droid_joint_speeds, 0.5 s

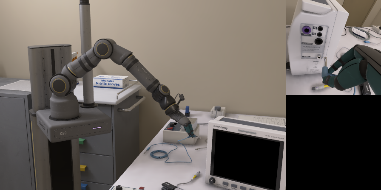R joints -54 45 -6 89 -64 15 124, 473 428 177, 4 44 -90, 99 -11 -1, 2, tips 13 29 105, 13 50 106, 5 37 56. Torso joints 596. Camera 1774 -449 739, -87 43 -24, 45 89 -1

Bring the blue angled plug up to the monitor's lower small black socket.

[0.55, 0.15, 0.64, -0.34, 0.21, 0.08, -0.92, 1.00, 0.002, 0.000, -0.001, 0.001, 0.001, -0.001, 0.000, 0.000, 0.000, 0.000]
